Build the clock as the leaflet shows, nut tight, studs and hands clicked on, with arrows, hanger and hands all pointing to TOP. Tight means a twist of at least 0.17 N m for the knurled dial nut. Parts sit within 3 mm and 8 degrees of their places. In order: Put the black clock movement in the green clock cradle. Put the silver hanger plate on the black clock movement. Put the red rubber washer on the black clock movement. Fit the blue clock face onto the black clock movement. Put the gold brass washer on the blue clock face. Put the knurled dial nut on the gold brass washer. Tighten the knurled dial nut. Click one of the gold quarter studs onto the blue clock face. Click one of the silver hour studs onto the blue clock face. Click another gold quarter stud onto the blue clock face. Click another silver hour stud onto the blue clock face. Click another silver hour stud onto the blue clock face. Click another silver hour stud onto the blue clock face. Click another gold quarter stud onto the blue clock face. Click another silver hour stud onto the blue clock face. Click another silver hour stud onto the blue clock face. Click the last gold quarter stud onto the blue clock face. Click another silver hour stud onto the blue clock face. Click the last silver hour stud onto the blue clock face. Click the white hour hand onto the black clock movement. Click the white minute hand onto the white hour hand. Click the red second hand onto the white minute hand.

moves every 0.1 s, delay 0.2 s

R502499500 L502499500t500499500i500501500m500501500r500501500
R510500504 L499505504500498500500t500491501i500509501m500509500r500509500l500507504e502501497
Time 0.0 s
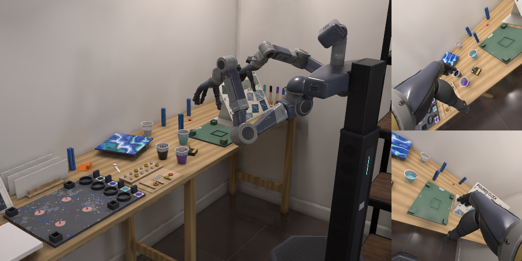C521 R564659809500600500431500572096t515488623i521606624m504606625r487607622l472604602e640629840 L516657731500600500569500428096t515512623i521394624m504394625r487393622l472396602e550672678

R522502510 L495514511500496500500t500493502i500505501m500504500r500508500l500505503e506501491
R537504518 L490525520500493501500t500482503i500510502m500507500r500508500l500506503e509499486
R551505525 L486535527500490501500t500496500i500504500m500505500e507502491
R558506528 L483541531500489500500t500489501i500506501m500503500e501510504
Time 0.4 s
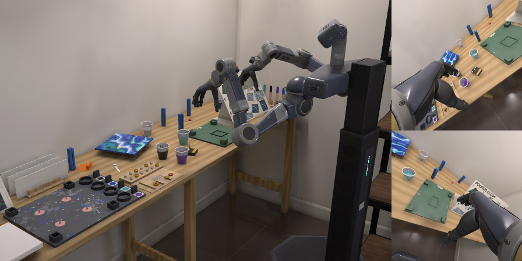C521 R571660812500600500431500572096t515488623i521606624m504606625r487607622l472604602e643629843 L514662734500600500572500431090t515505625i521401625m504400625r488401622l472401605e551672676

R559506529e561501526 L481543533501488500500t500505498i500499499m500502500e497518515
R559507529e567501520 L481544533501487501500t500496500i500503500m500503500e497520520
R559507528e568511516 L481544533500488501500t500485500i500508500m500507500
R560507527e568521510 L481544533500488501500t500504499i500498499m499500500e496522529
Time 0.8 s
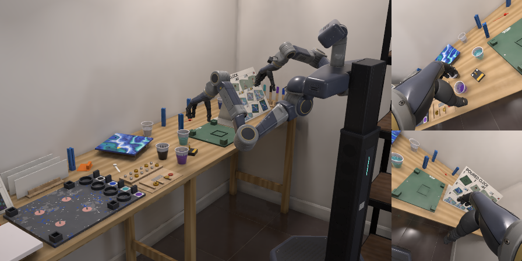C521 R595663825499600500431499572096t515488623i521606624m504606625r487607622l472604602e666631856 L505680748501600500583499445077t515497625i521406626m504404625r488404622l472403606e552676676

R560506528e573524503 L482543532500488501500t500509499i500495499m500498500
R559506529e580517491 L484539530500489501500
R559506529e578521481 L486533525500490501500i500498500
R555506525e565531477 L490527517500493501500
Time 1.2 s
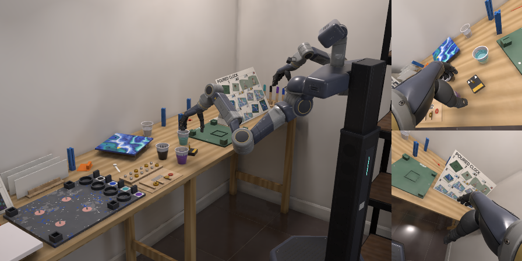C521 R621666837499600500431500572096t515488623i521606624m504606625r487607622l472604602e697639860 L497700762501600500592499460078t515499625i521406625m504406625r488404622l472403606e551684687

R548505522e552534475 L495522509
R537504518e538527477 L498514503500499501500
R527503512e525519482 L500506501
R516501507e514509489
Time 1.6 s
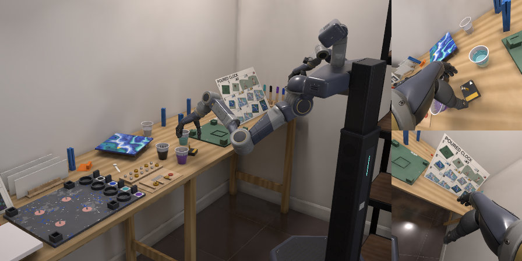C521 R644668848499600500431500572096t515488623i521606624m504606625r487607622l472604602e728651850 L493711769500600499595499468082t515501625i521405625m504405625r488404622l472403606e550688694

hold
hold
hold
hold
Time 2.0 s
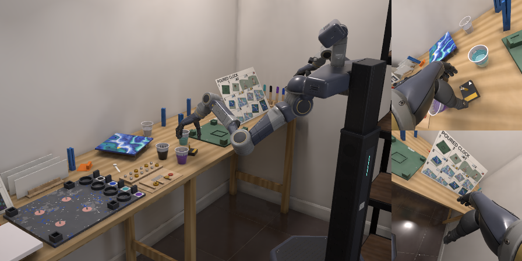C521 R649669851500600500431500572096t515488623i521606624m504606625r487607622l472604602e735657845 L493712769500600499595500468082t515501625i521405625m504405625r488404622l472403606e551689695

hold
R502499499 L501498498
hold
L501499499
hold
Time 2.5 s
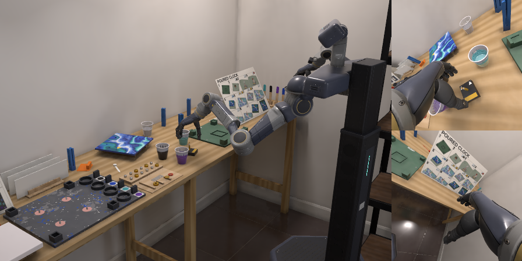C521 R650669851500600500431500572096t515488623i521606624m504606625r487607622l472604602e735656845 L493712769500600499595500468082t515501625i521405625m504405625r488404622l472403606e551689695

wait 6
L502511500501499500500
L503524500
L502530499501499500500
L501531499
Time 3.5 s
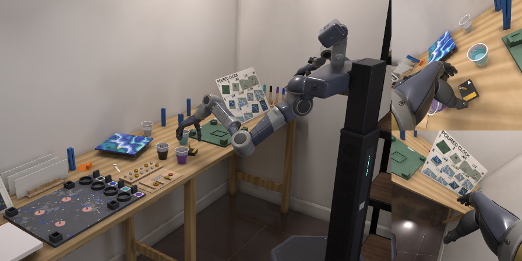C521 R650669851500600500431500572096t515488623i521606624m504606625r487607622l472604602e735656845 L493715769500600500595500469082t515501625i521405625m504405625r488404622l472403606e551690694

L501526499500499500500
L501518499
L501510500
hold
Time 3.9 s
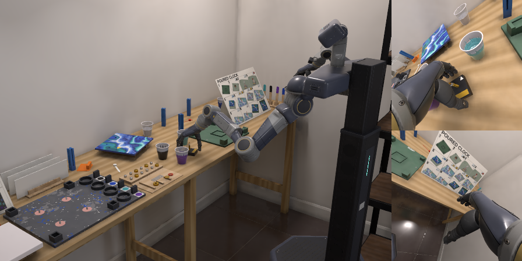C521 R650669851500600500431500572096t515488623i521606624m504606625r487607622l472604602e735656845 L493728769500600501595500470082t515501625i521405625m504405625r488404622l472403606e556697695

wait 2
Lt500492500i500509500m500508500r500508500l501503502
L500499499t500489500i500513500m500512500r500512500l501507503
Lt500489500i500512500m500512500r500512500l501509503
Lt500497500i500505500m500505500r500505500l500507502
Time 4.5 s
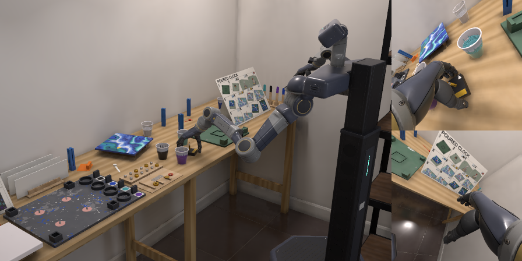C521 R650669851500600500431500572096t515488623i521606624m504606625r487607622l472604602e735656845 L494729769500600500595500470078t515500625i521407625m504407625r488406622l472404606e557698695

Lt500496500m500501500r500506500l500507500
Lt501482499i500509500m500503500l500506500
Lt501468495i500515498m500507498r500504500
Lt501465493i500517497m500508498r500504499
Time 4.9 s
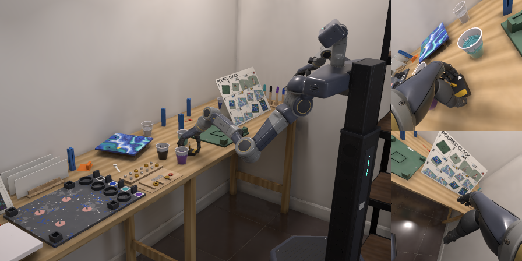C521 R650669851500600500431500572096t515488623i521606624m504606625r487607622l472604602e735656845 L493729769500600500595500470062t515493625i521417625m504416625r488417622l473415610e557698695

L501497499t501465493i499520497m500511498r500505499l500502500
L501495499t500469494i499519498m500510499l500503500
L500487500t500473496i500516499m500509499r501504500e494492499
L501476500500501500500t499478497i500514499m501507499e490487499
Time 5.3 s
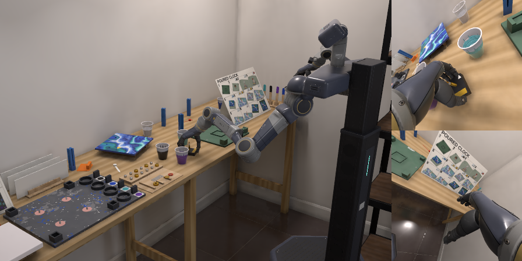C521 R650669851500600500431500572096t515488623i521606624m504606625r487607622l472604602e735656845 L493729769500600500595500470058t516490625i521417625m504417625r487417621l473419609e557698695

L504463503500503500500t498482498i500511499m501506499r501503500e487484501
L508452510500506500500t498485498i500510499m500505499e482479506
L516456523500507500500t498486499i500509500r500502500e481478515
L527475539500507500500t499485499e485485524
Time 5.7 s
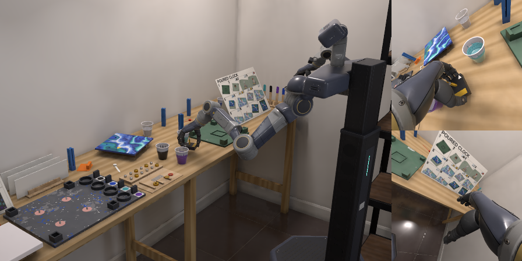C521 R650669851500600500431500572096t515488623i521606624m504606625r487607622l472604602e735656845 L494719770500600501595500468059t516491625i521417625m504417625r488417622l473421609e554693694

L533494549500507500500t500483499e490494531
L534506551500507500500t501480498i500510499r500503500e495500533
L534512551500507500500t501478497i500512498m501506499e498501534
L534514550500507500500e500501535
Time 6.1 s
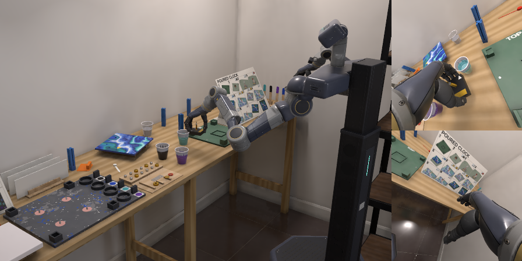C521 R650669851500600500431500572096t515488623i521606624m504606625r487607622l472604602e735656845 L504707785500600501591500458059t514492624i521418626m504417625r488417622l473421609e547687704

L534514550501507500500t501478498e501501536
L534513550501508500500t501480498i499511499m500506499e503500537
L531512546500507500500t501481498i499510499e504498536
L527510540500506500500t501482498m500505499e506498533
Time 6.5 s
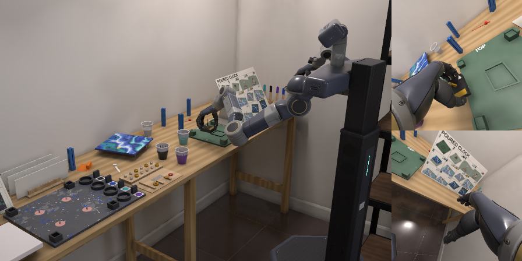C521 R650669851500600500431500572096t515488623i521606624m504606625r487607622l472604602e735656845 L519713808500600500586500449059t515491624i521418625m504417625r487417622l473421609e547687719

L521509530501504500500t500482499e506499525
L514509520501503500500t500483499
L508507510
L504503503t500481498
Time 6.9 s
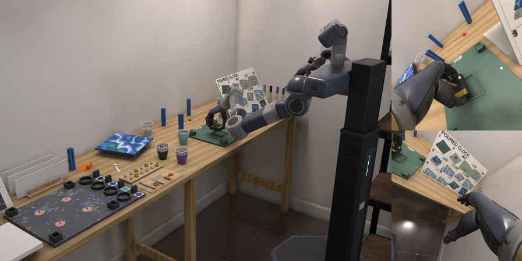C521 R650669851500600500431500572096t515488623i521606624m504606625r487607622l472604602e735656845 L531719827501600500581500441059t515491624i521418625m504417625r487417622l473421609e549686734

Lt500480498
hold
hold
hold
hold
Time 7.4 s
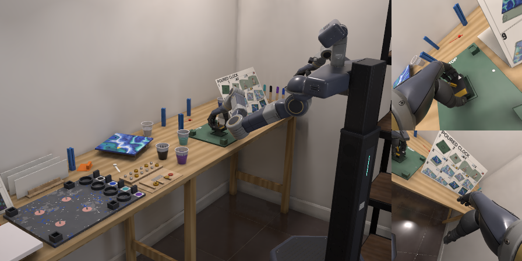C521 R650669851500600500431500572096t515488623i521606624m504606625r487607622l472604602e735656845 L533721830501600500580500440059t515492624i521418625m504417625r487417622l473421609e550687736

L499499498
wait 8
L501500499
L503501499500501500500
L504503499
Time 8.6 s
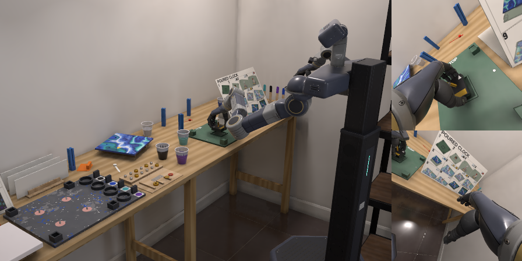C521 R650669851500600500431500572096t515488623i521606624m504606625r487607622l472604602e735656845 L533721829501600500580500440059t515492624i521418625m504417625r487417622l473421609e550687736

L502504499
L500505499
L500505499
L501505499
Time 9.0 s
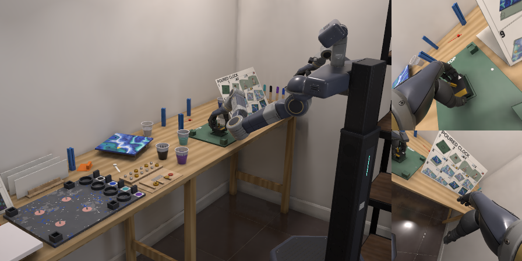C521 R650669851500600500431500572096t515488623i521606624m504606625r487607622l472604602e735656845 L534722829501600500579500439059t515492624i521418625m504417625r487417622l473421609e550687735

L501505499
L500505499
L500505499
L500504499
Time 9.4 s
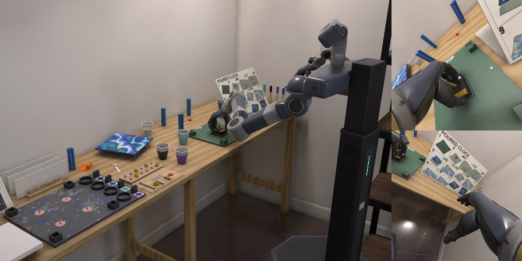C521 R650669851500600500431500572096t515488623i521606624m504606625r487607622l472604602e735656845 L534725829501600500579500439059t515492624i521418625m504417625r487417622l473421609e551689735

L500499499
L501498499
hold
hold
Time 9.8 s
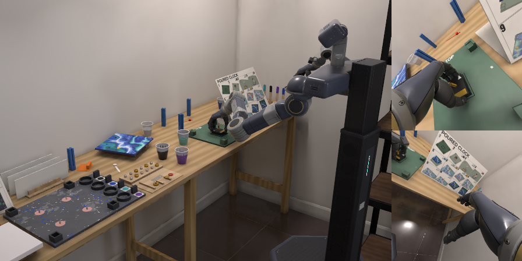C521 R650669851500600500431500572096t515488623i521606624m504606625r487607622l472604602e735656845 L534726829501600500579500439059t515491624i521418625m504417625r487417622l473421609e551689735

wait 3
L501500499
L501502499
L502503499500501501500
hold
L501501499500500500500
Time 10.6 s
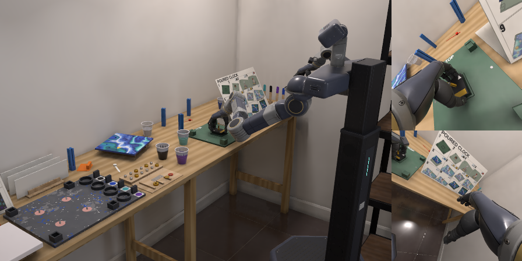C521 R650669851500600500431500572096t515488623i521606624m504606625r487607622l472604602e735656845 L534726829501600500579500439059t515491624i521418625m504417625r487417622l473421609e552689735

L501500499
Lt500482499i501511500m500505500
hold
Lt500483499i500510500
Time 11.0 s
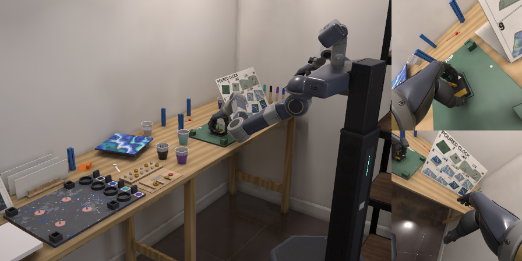C521 R650669851500600500431500572096t515488623i521606624m504606625r487607622l472604602e735656845 L534727829500600500579500439059t515491624i520417625m504417625r487417622l473421609e552690735

Lt500492500i500505500m500503500r500501500
Lt500501500i500500499m500500499r500499500
Lt500502500i500499500m500498500r500498500l500498500
Lt500503500i500497500m500497500r500497500l500496500
Lt500503500i500496500m500496500r500496500l500496500
Lt500504500m500496500r500496500l500497500
Lt500502500i500497500l500495500
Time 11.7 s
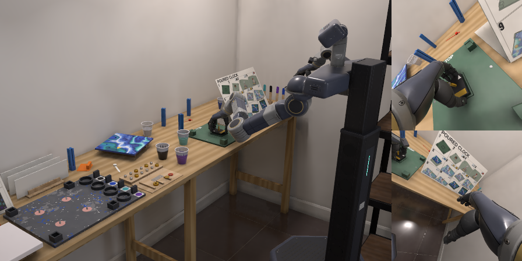C521 R650669851500600500431500572096t515488623i521606624m504606625r487607622l472604602e735656845 L534727829500600500579500439064t515493625i521415625m504415625r487415622l473419610e552690735

Li500499500l500495500
L500490498l500496500
L500476498t500499500l500498500
L497465494l500497499
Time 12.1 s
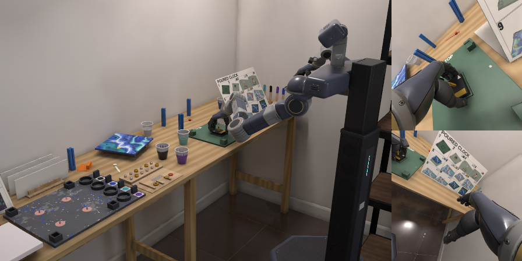C521 R650669851500600500431500572096t515488623i521606624m504606625r487607622l472604602e735656845 L534727830500600500579500439070t515496625i521411625m504411625r487411622l472413610e552690735

L493457488e489482497
L484466472e488488482
L474483455e491501464
L469495445e496508454
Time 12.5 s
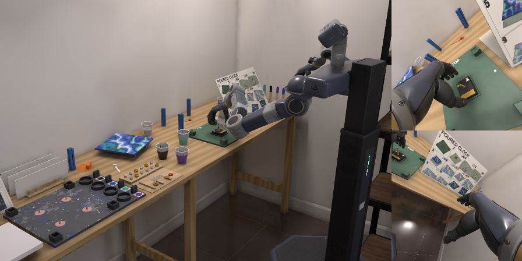C521 R650669851500600500431500572096t515488623i521606624m504606625r487607622l472604602e735656845 L533713827500600500579501439070t515496625i521411625m504411625r487411622l473410609e549684735

L467498443500499499500e500508453
L467498444e503507455
L468498445e506506458
L468497445e508504460
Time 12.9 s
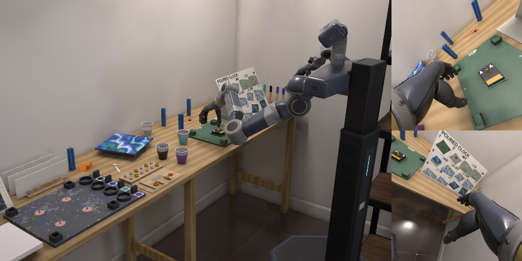C521 R650669851500600500431500572096t515488623i521606624m504606625r487607622l472604602e735656845 L520708805500600501580500439069t515496625i521411625m504411625r487411622l473410609e546686716

L468497445499499500500e509503463
L471498449e509502469
L474498456e508501475
L480498465e506499481
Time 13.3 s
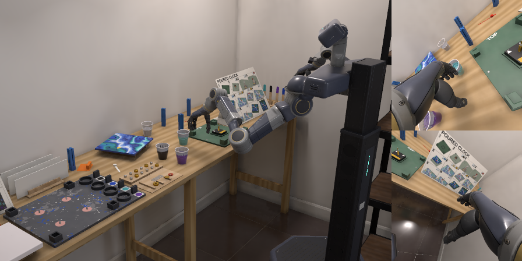C521 R650669851500600500431500572096t515488623i521606624m504606625r487607622l472604602e735656845 L505707781500600500580500440069t515496625i521411625m504411625r487411622l473410609e550689697

L486498474
L492498485
L497499494
hold
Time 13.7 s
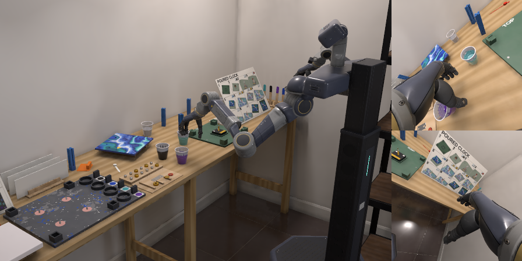C521 R650669851500600500431500572096t515488623i521606624m504606625r487607622l472604602e735656845 L496707765501600500580499440069t515496625i521411625m504411625r487411622l473410609e553689688

hold
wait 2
L501499500
L502499501
hold
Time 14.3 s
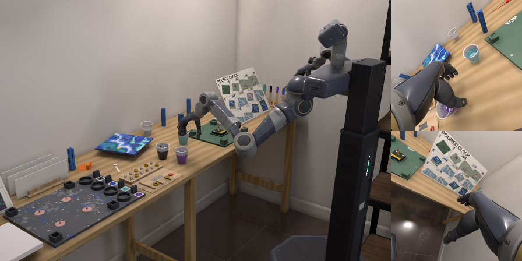C521 R650669851500600500431500572096t515488623i521606624m504606625r487607622l472604602e735656845 L495707763500600500580499440069t515496625i521411625m504411625r487411622l473410609e553689688

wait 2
Lt500501500i500499500m500501500
Lt500504500i498494500m500514496r500508499l500501500
Lt500510500i496488500m501534481r501533487l503521502
Lt500514499i495487499m502539463r502547463l506546487
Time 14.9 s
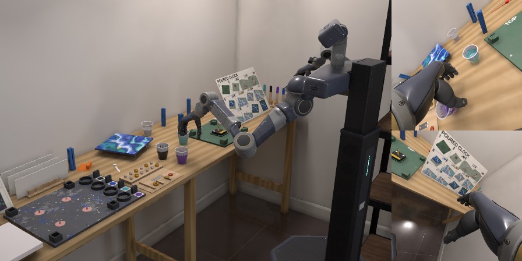C521 R650669851500600500431500572096t515488623i521606624m504606625r487607622l472604602e735656845 L495707764500600500580499440070t515496625i521411625m504411625r487411622l473410609e553689688

Lt500512498i496490498m502528461r503536450l506547463
Lm501512474r502515464l504527453
Ll500505468
Lm500501494
